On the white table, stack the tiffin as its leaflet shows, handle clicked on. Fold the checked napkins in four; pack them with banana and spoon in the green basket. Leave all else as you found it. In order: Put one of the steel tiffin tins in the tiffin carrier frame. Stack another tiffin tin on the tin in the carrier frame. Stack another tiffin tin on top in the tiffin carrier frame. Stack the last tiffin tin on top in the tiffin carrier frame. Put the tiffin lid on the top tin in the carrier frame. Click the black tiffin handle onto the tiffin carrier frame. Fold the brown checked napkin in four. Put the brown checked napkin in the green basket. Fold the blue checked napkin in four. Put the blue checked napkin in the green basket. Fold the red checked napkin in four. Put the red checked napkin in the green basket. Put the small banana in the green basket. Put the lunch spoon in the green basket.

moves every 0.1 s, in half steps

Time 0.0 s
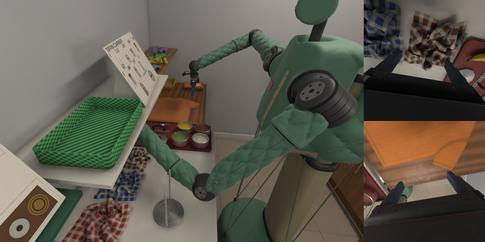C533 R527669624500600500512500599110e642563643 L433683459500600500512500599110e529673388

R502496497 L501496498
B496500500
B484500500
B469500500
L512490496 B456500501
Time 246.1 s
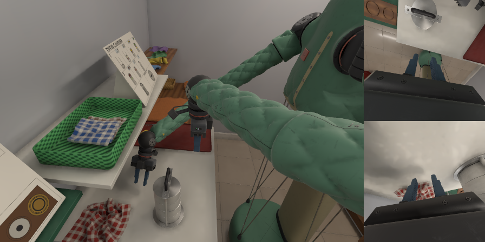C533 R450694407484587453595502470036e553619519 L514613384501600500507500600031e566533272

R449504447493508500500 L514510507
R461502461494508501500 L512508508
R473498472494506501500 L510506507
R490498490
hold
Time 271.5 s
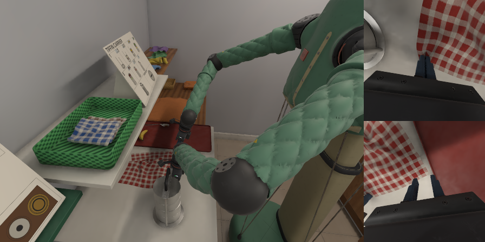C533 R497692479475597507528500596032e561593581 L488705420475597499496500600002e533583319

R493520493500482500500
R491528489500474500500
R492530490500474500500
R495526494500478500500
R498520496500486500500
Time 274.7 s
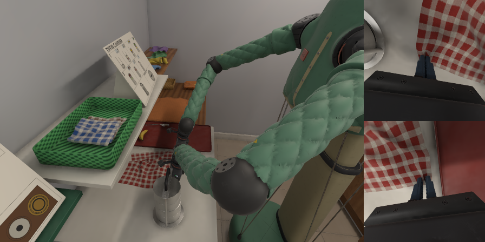C533 R494705476475597502507500600009e560596576 L488705420475597500496500600002e533583319

L503500499
R503498502502500501495
R503498502502500501495
R502500504
R502500504500500500500
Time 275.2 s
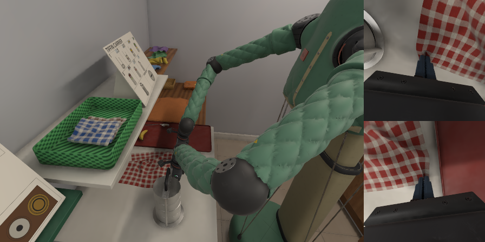C533 R494705475474597502507500600002e560596576 L488705421475597500496499600002e533583319

hold
hold
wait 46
R503490502 L504490498
R506478502 L506478499
R507470500 L508470498e492482502
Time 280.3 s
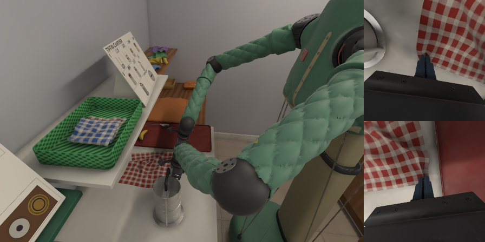C533 R495703475474597502507500600002e560596577 L489703421475597500496499600002e533582318

R513466499 L513466499
R523458499501502498500 L523458499498504499500
R534452497501504496500 L534452497499510494500
R544444496500504493500 L542444495500512493500
R549440495500504493500 L548440494498512492500
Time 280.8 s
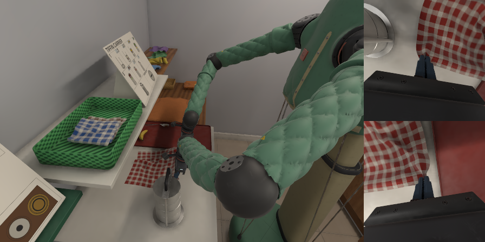C533 R502691474478597502509500600002e560591581 L496692420478598501502499600002e534576313

R549440495500504493500 L548440497497514493500e497464483
R552440495498504492500 L551438496498514492500e497462483
R552440495498504492500 L552438495498510492500e500464483
R555438494500504490500 L556438493498508489500
R556436493499502487500 L556436493499504487500
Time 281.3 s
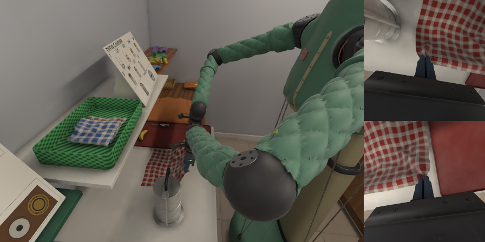C533 R516676472485599502512500599002e562586586 L509676418486599502511499599002e535566306

R559436492499500484500 L557436491497502486500
R559438492499500484500 L558436489496500485500e500466486
R559438492499500484500 L558436489496500485500
R559436492499500484500 L560434491499500484500
R559436492499500484500 L560436491499500484500
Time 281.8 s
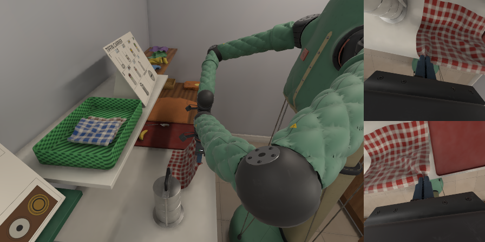C533 R530660470498600500512500599002e562581589 L523660416498600501511499599002e538558300

R559436492500500486500 L560436491497502483500
R562436492499500484500 L560434491496502485500e502472490
R559444492499500484500 L559440492497500486500e502474494
R561448493499500484500 L561446493497500486500e504480491
R558456494499500484500 L557456491497500483500e503486495
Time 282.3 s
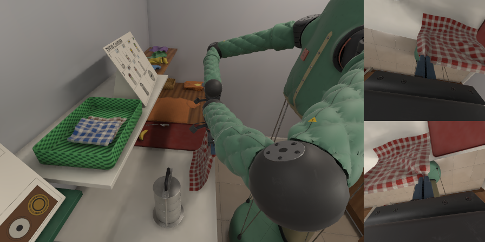C533 R545646467511599499512500599002e561577591 L538646414511599500512499599002e541552295

R558462494498500482500 L557462491496500481500e502490497
R556468493499500480500 L556468493496500481500e501494498
R555470494499500480500 L558470494496500481500e501496498
R558472494496500481500 L559472492496500481500e500494500
R559474495496500481500 L559472492496502481500
